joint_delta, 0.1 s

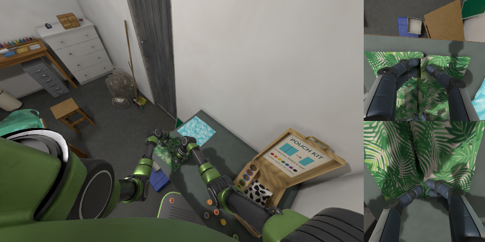R joints -35 17 57 37 -88 66, 404 89 18, 1 -1 -100, 80 -60 1, 6, tips 0 -11 145, 12 10 147, -12 15 148. L joints 10 3 76 35 -54 119, 518 245 22, 1 0 -100, 80 -59 1, 13, tips 0 10 145, 12 -20 147, -12 -20 146. Torso joints 780. Base. Camera 104 16 976, 56 12 -82, 22 -98 0

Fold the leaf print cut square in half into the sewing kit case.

R500500494504503497497t500500500i500500500m500495499 L500500500500500500513t500500500i500485500m500485500 B500500500
